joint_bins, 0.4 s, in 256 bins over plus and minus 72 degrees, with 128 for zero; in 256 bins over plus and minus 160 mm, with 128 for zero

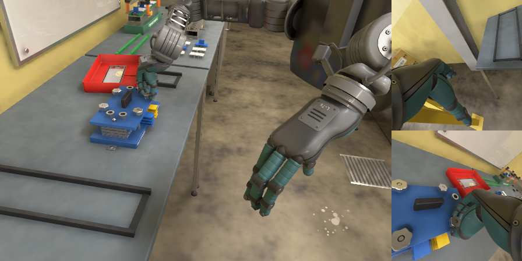R joints 80 66 -88 121 58 -114 135, 446 -367 86, 0 0 -100, 8 -100 0, 24, tips 13 26 124, 23 65 125, 7 65 124, -11 43 56. L joints 58 56 -39 126 57 -98 51, 497 235 229, 0 0 -100, -100 0 0, 96, tips 15 12 123, 21 -106 124, 4 -106 125, -12 -107 122. Torso joints 261. Base. Camera 792 433 533, -46 -69 -56, -85 53 5

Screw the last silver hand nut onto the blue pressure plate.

131 154 122 148 107 177 60 85 128 125 128 128 130 128 128 132 128 128 128 128 128 128 128 128 128 128 128 255 128 128 128 128 128 128 128 128 128 128 128 128 129 128 128 128
